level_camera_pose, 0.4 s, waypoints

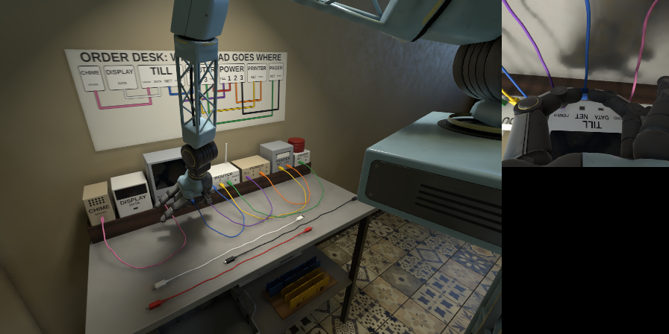R -231 474 753, -27 88 39, -83 0 -56, 7, tips 0 -17 158, 30 122 159, 0 13 160, -30 123 158. Base. Camera 1366, -1 40 92, 100 2 0
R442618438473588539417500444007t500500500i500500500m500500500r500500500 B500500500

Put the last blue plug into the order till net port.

R439617444473588539417499444000t500518489m500472481r500502499
